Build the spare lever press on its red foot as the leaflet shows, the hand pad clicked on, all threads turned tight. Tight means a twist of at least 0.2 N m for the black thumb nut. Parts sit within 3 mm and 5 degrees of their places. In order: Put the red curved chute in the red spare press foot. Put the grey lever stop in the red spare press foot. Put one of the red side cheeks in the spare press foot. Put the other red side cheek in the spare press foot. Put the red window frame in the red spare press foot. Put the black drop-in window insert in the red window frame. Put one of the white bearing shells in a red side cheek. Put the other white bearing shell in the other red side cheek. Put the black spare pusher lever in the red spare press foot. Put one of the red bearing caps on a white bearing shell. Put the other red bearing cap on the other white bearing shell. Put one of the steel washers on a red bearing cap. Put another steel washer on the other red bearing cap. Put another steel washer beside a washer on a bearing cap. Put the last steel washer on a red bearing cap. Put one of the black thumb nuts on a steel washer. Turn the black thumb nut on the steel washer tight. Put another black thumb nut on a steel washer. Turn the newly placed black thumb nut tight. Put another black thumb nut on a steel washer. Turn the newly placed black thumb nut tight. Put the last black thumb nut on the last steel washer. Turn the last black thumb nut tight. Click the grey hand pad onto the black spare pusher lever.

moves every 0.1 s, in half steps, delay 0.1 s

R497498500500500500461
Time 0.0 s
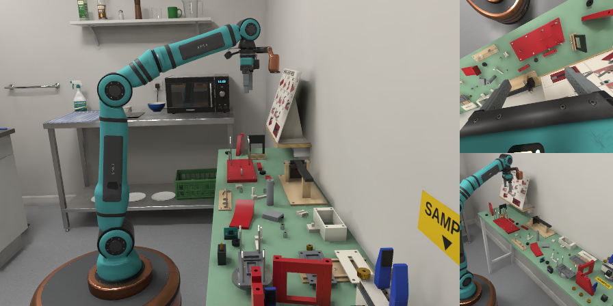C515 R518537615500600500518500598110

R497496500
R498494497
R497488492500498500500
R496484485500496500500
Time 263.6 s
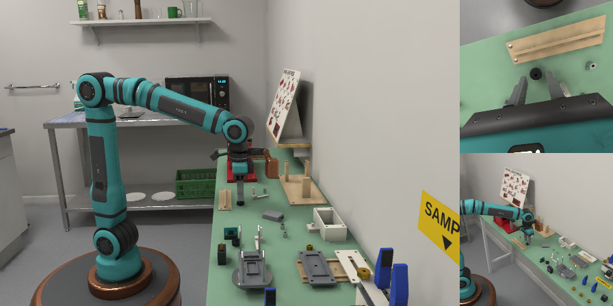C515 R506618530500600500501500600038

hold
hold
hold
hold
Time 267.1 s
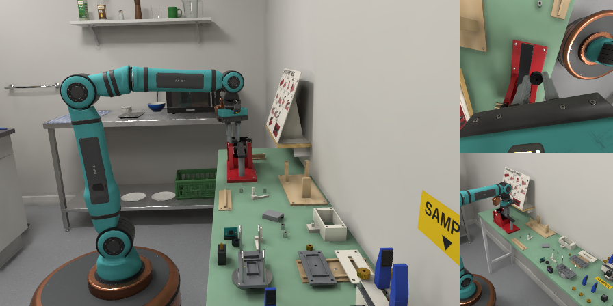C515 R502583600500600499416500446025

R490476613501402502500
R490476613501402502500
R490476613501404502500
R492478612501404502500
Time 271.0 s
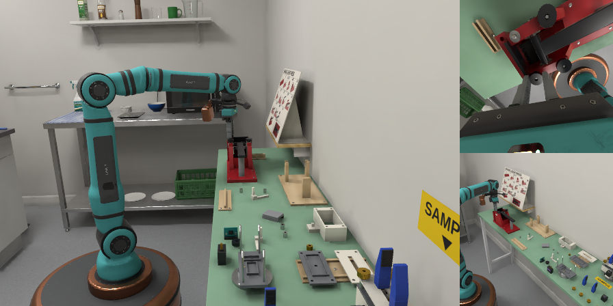C515 R499590644500600500459500409025

R499500498500646500500
R499500498500646500500
R499500498500646500500
R499500498500646500500
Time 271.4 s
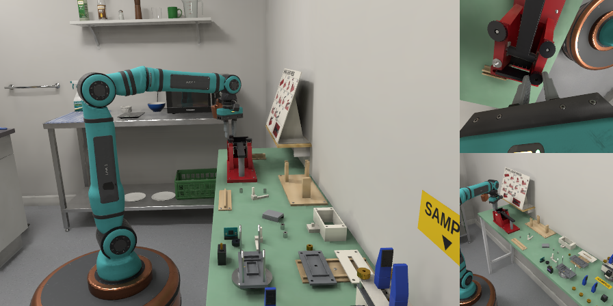C515 R499590644499600500411499455025

R499500498500646500500
R499500498500646500500
R499500498500646500500
R499500498500646500500
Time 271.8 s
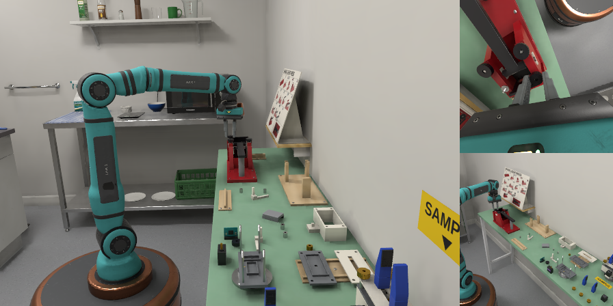C515 R499590644499600500409499541025

R499500498500646500500
R499500498500646500500
R499500498499646498500
R499500498499646498500
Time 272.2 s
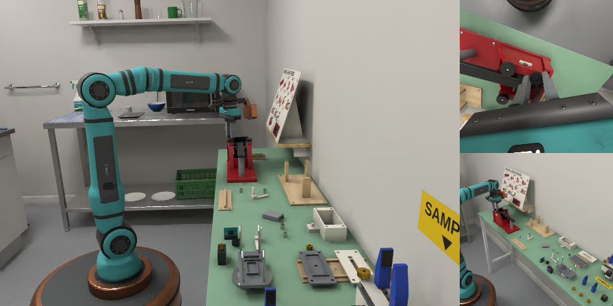C515 R499590644499600500464500593025

R499500498500646500500
R499500498500646500500
R499500498500646500500
R499500498499646498500
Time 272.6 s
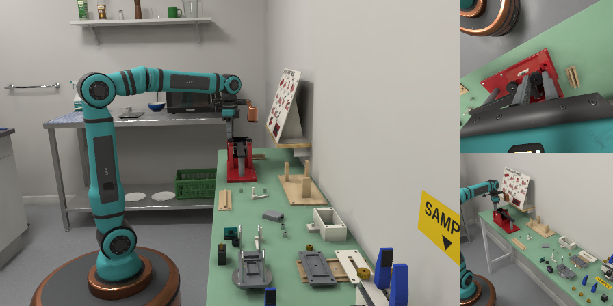C515 R499590644500600500532500595025

R499500498500646500500
R499500498500646500500
R499500498500646500500
R499498498500644500500
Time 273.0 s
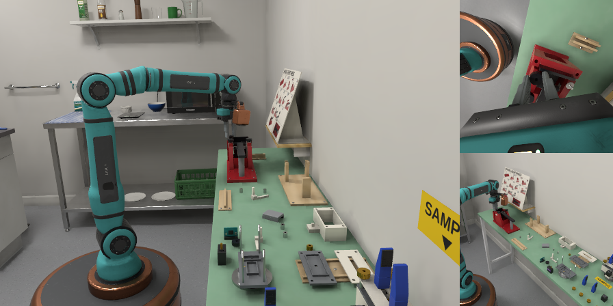C515 R499590643500600500589500545025

R499498498500644500500
R499498498500646500500
R497498500500646500500
R499498498500638500500
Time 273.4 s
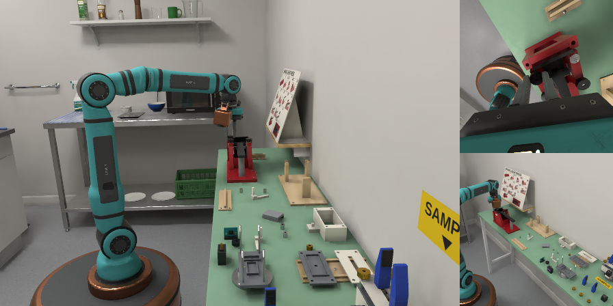C515 R499590643500600500591500459025

R499498498500602500500
R499498498500560500500
hold
hold
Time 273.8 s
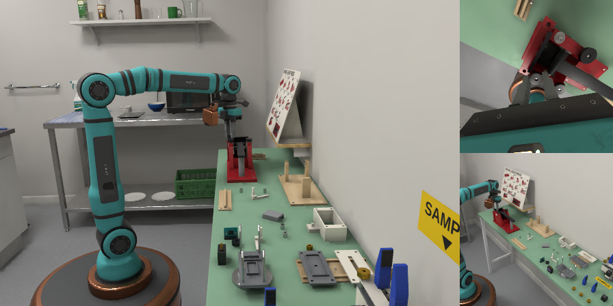C515 R499590643500600500565500424025

hold
hold
R499498498500456500510
R499498498500412500507
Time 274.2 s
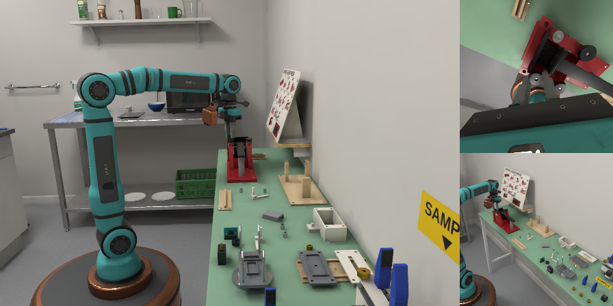C515 R499590643500600500564500424025

R499498498500376500500
R496498498500362500500
R496498498500358500500
R497498500500356500500
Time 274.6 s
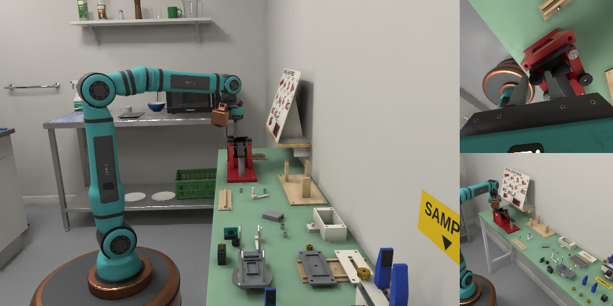C515 R499590643499600500599501486032

R497496500502356499500
R497496500502356499500
R499496498500356497500
R498498497499356498500
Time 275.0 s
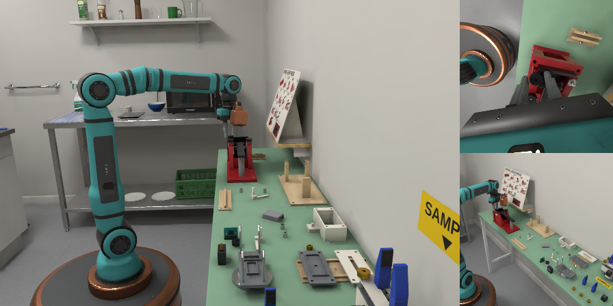C515 R499590644499600500580500560032

R499498498499356498500
R496498498500356500500
R497496500500356500500
R496496498500354500500
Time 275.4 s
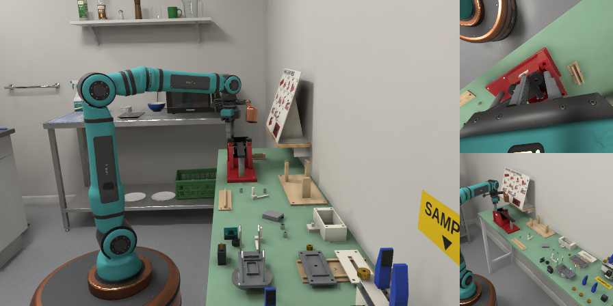C515 R499590644500600500524500597032

R499496498500354500500
R498498497500356500500
R499498498500356500500
R498498497501356502500
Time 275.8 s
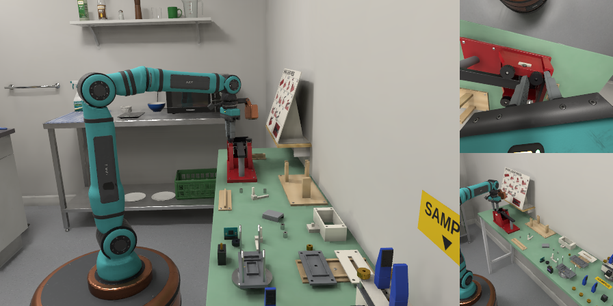C515 R499590644500600499440501580032

R499496498501356502500
R499496498501356502500
R497498500500356500500
R497498500500356500500
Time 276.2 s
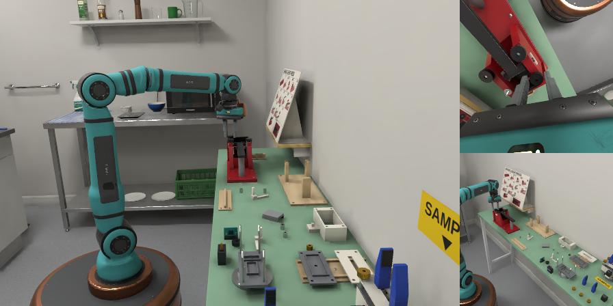C515 R499590644500600500401500514032

R496498498500356500500
R498496497500356500500
R499496498500356500500
R499496498500356500500
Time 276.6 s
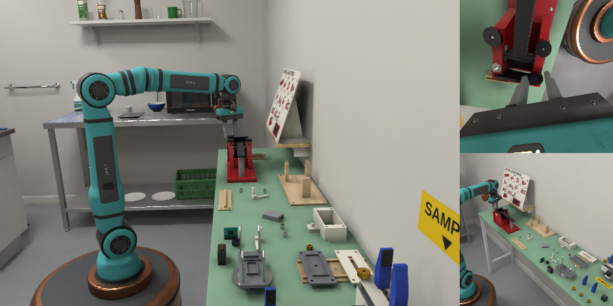C515 R499590643500600500420500440032

R499498498500356500500
R499498498498362501500
R499498498498398501500
hold
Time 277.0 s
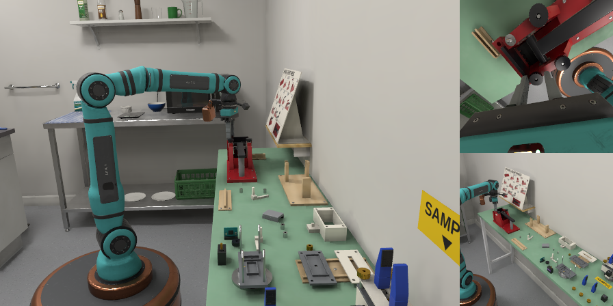C515 R499590643500600500481500402032

hold
hold
hold
hold
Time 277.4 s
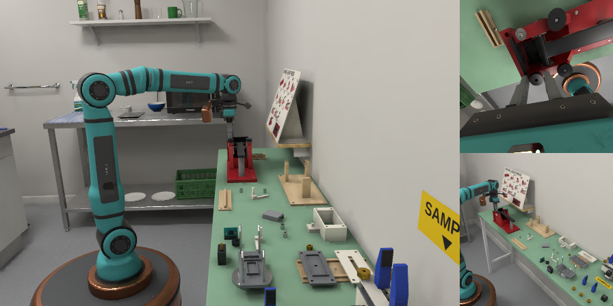C515 R499590644500600500492500400032

R496498498500544500468
R496498498502588499500
R496498498502624499500
R496498498502636499500
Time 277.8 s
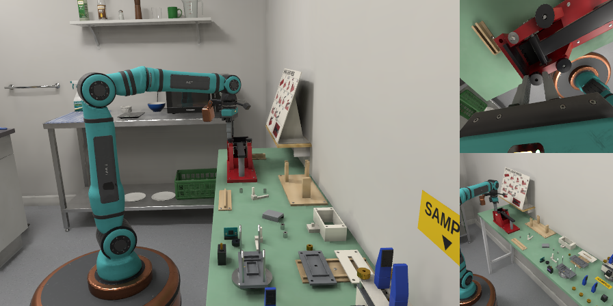C515 R499590643500600499466500406025

R497498500502642499500
R497498500502644499500
R497498500502644499500
R497498500502644499500
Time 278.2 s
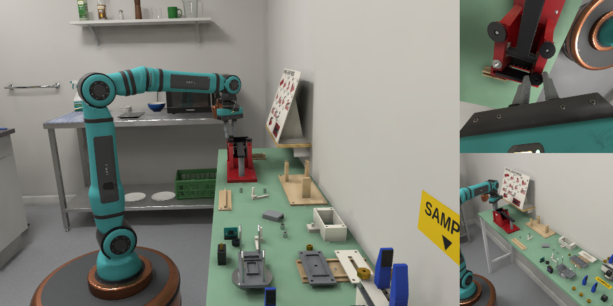C515 R499590643500600499410499456025

R497498500502644499500
R497498500502644499500
R497498500502644499500
R499498498500644497500
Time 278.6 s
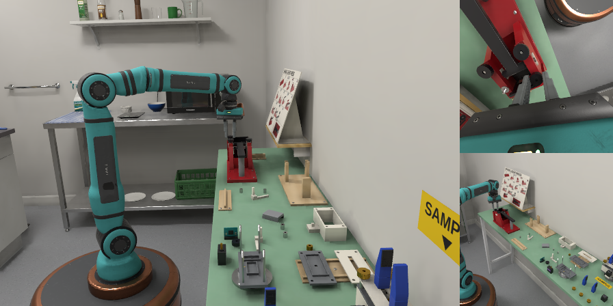C515 R499590643499600500409499541025

R499498498500644497500
R499498498499644498500
R499498498499644498500
R499498498499644498500
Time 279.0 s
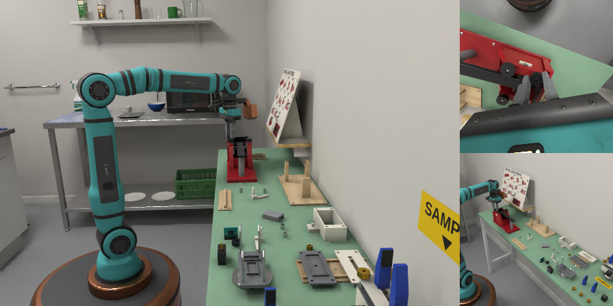C515 R499590643499600500464499593025

R499498498499644498500
R499498498499644498500
R499498498499644498500
R499498498500644500500
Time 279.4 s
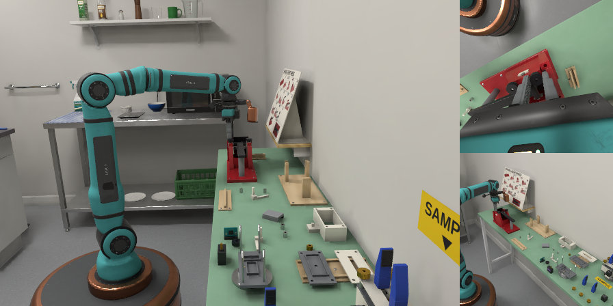C515 R499590644500600501531500595025

R499498498500644500500
R499498498500644500500
R499498498500644500500
R499498498500644500500
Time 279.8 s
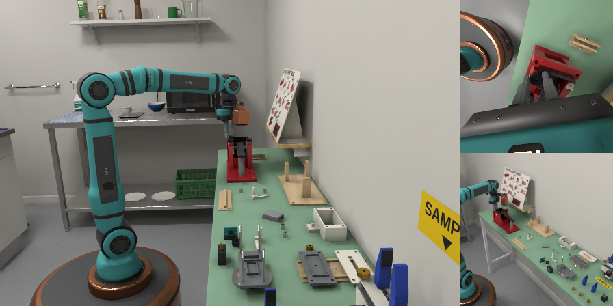C515 R499590644500600500593500536025

R498498497500644500500
R498498497500646500500
R498498497500646500500
R498498497500638500500
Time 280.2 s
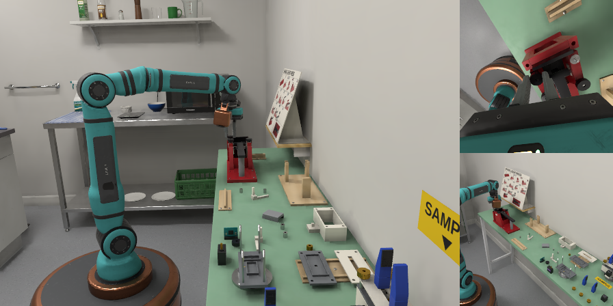C515 R499591644500600500591500459025

R498498497500600500500
R498498497500558500500
hold
hold
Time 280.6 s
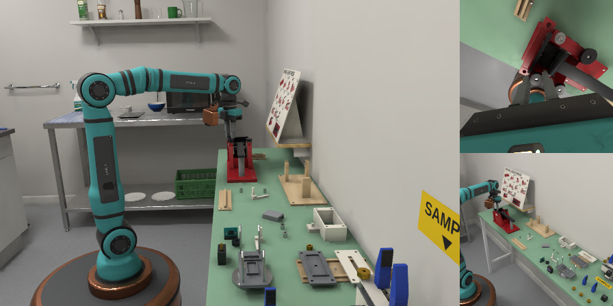C515 R499591644500600500566500425025

hold
hold
R498496497500456500510
R498496497500412500507
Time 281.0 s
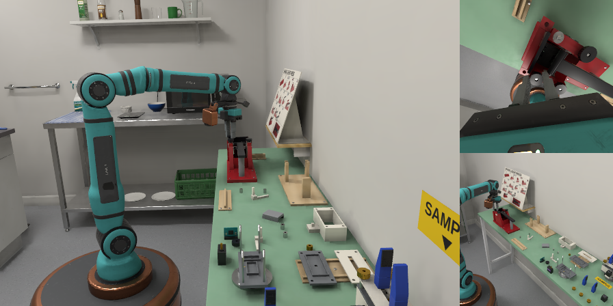C515 R499591644500600500567500426035

R497496500500376500500
R497498500500362500500
R497498500500356500500
R497498500500356500500
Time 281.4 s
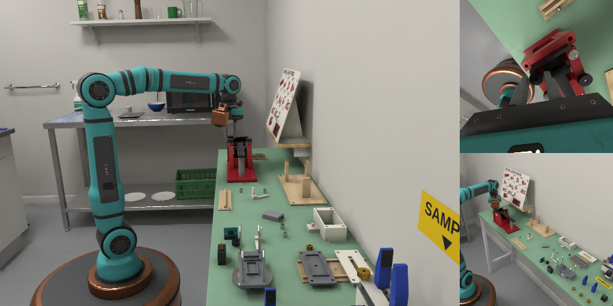C515 R499590644500600500597500477032

R497496500500356500500
R499496498499356498500
R498498497499356498500
R498498497500356500500
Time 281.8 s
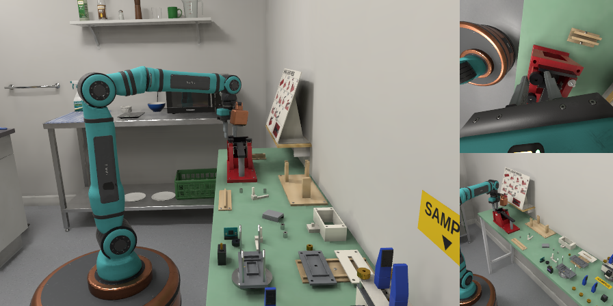C515 R499590644500600500585500553032

R496498498500356500500
R497496500500356500500
R497496500502356499500
R499496498502356499500
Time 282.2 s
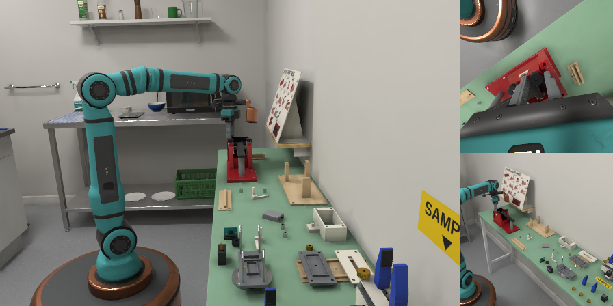C515 R499590644500600499523501597032

R498498497502356499500
R498498497500356500500
R498498497500356500500
R499496498500356500500
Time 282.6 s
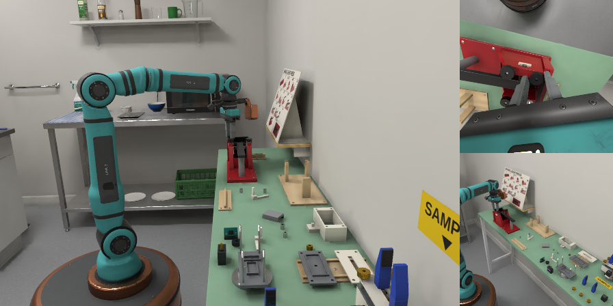C515 R499590643500600500447500585032

R499496498500356500500
R497496500500356500500
R497498500500356500500
R496498498500354500500
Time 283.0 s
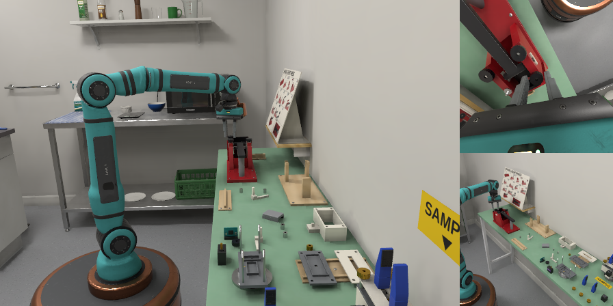C515 R499590644500600500401500513032

R498498497500354500500
R498496497500356500500
R499496498498356501500
R499496498498356501500
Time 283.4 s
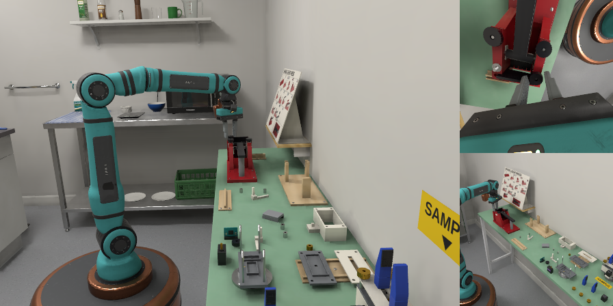C515 R499590643501600500415500447032

R499498498498356501500
R499498498500364500500
R497498500500400500500
R497498500500442500500
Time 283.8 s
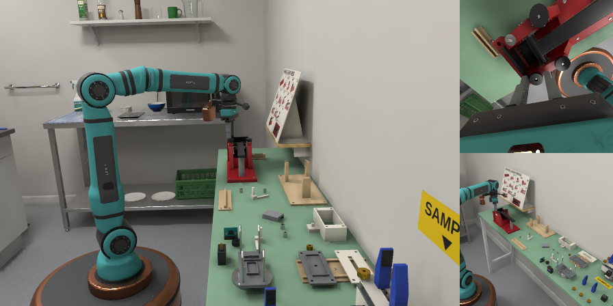C515 R499590643500600500475500403032

hold
hold
hold
hold
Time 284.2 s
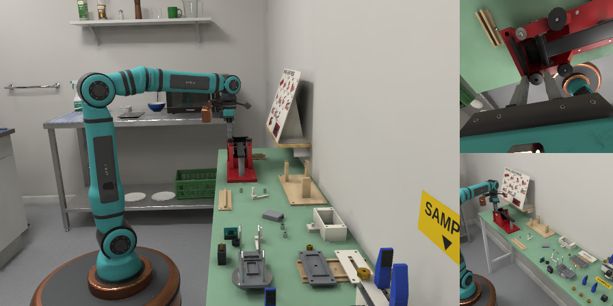C515 R499590644500600500492500400032

R499496498500544500468
R499496498500586500500
R499496498500622500500
R496498498500638500500
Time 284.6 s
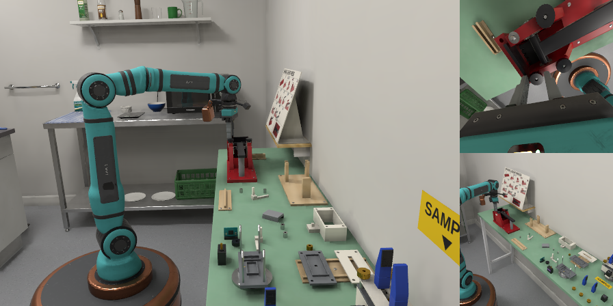C515 R499590644500600500467500406032

R496498498502642499500
R496498498502644499500
R497498500502644499500
R497498500502644499500
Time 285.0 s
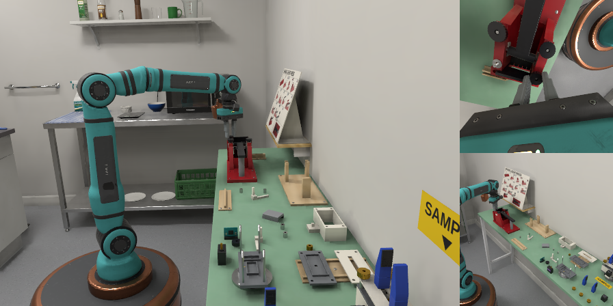C515 R499590643500600500407499464024

R497498500502644499500
R499498498502644499500
R499498498502644499500
R499498498500644500500
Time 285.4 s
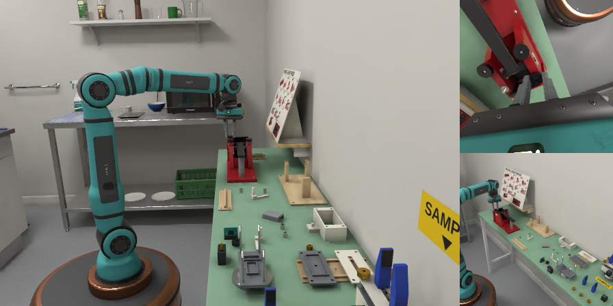C515 R499590643500600500405500531024

R499498498500644500500
R499498498500644500500
R499498498499644498500
R499498498499644498500
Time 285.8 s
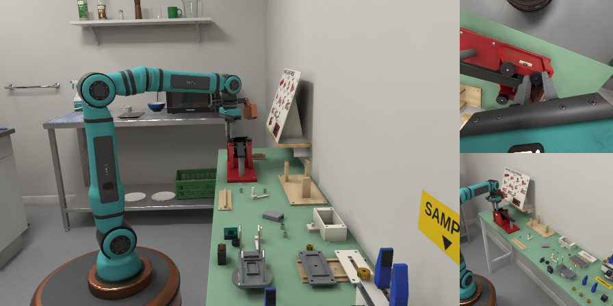C515 R499590644499600500455499589024

R499498498499646498500
R499498498499646498500
R499498498500644500500
R499498498500644500500
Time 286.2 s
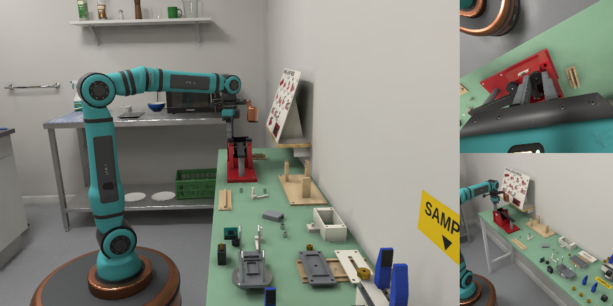C515 R499590644500600500532500595023

R499498498500644500500
R499498498500644500500
R499498498500644500500
R499498498500644500500
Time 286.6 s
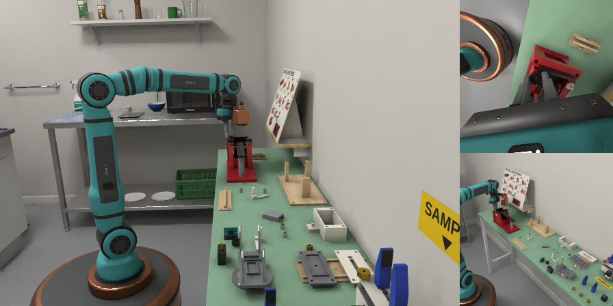C515 R499590644500600500589500545023

R499498498500644500500
R499498498500644500500
R499498498500644500500
R499498498500638500500
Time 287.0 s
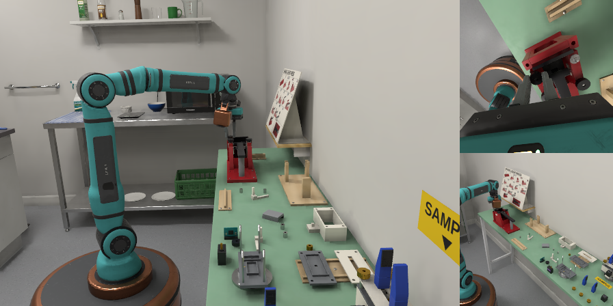C515 R499590644500600500592500460023

R499498498500602500500
hold
hold
R499498498500508500500
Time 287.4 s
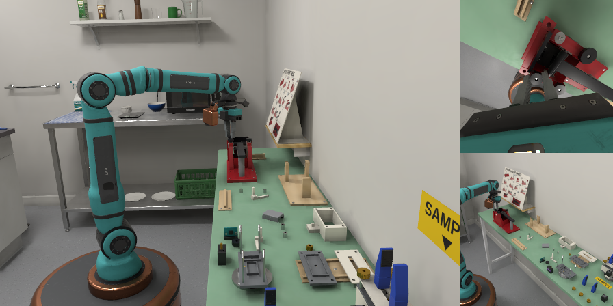C515 R499590644500600500566500425023

hold
hold
hold
R499498498500456500510
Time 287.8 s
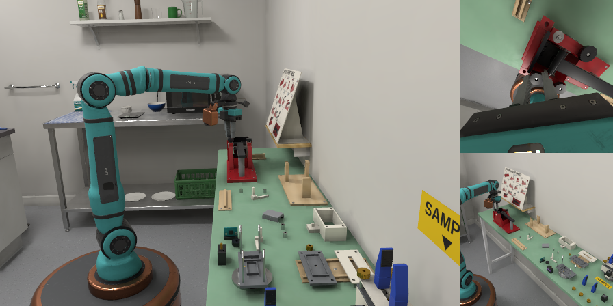C515 R499590644500600500565500424023

R499498498500412500509
R499498498500376500500
R496498498500360500500
R496496498500356500500
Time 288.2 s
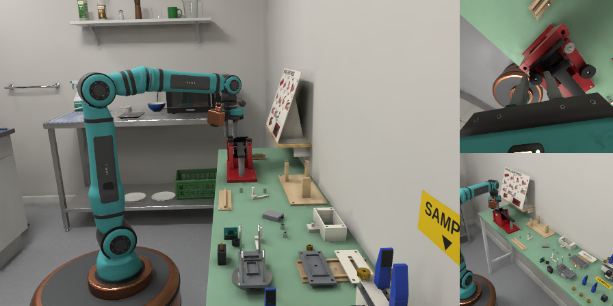C515 R499591643500600500595500468032

R496496498500356500500
R497496500502356499500
R497498500502356499500
R499498498500356497500
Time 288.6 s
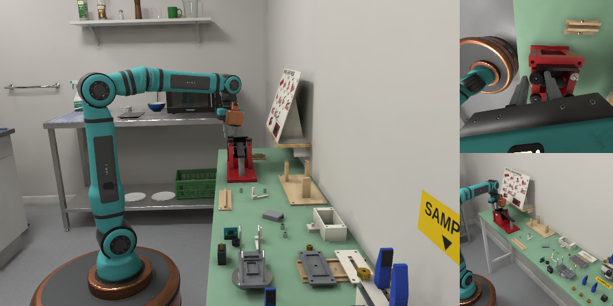C515 R499590644499600500594501535032

R498498497499356498500
R498496497499356498500
R497496500500356500500
R497496500500356500500
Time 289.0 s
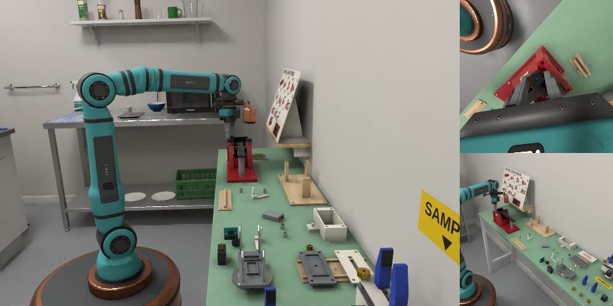C515 R499590643500600500532500595032

R497498500500356500500
R498498497500356500500
R498498497500356500500
R498496497501356502500
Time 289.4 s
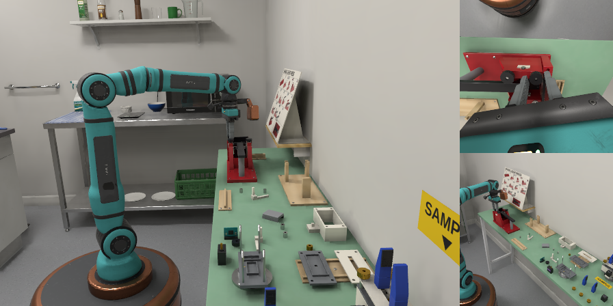C515 R499590644500600499456501590032

R499496498501356502500
R499496498501356502500
R499498498500356500500
R497498500500356500500
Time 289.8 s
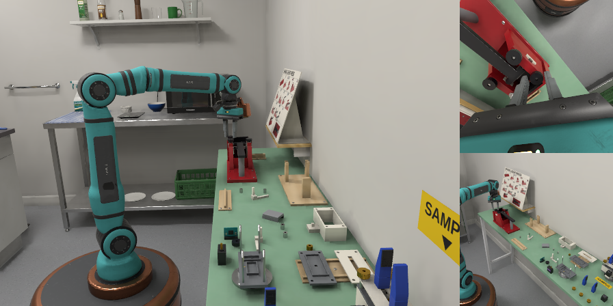C515 R499590643500600499405500532032

R496498498500356500500
R497498500500356500500
R499496498501356502500
R499496498501354502500
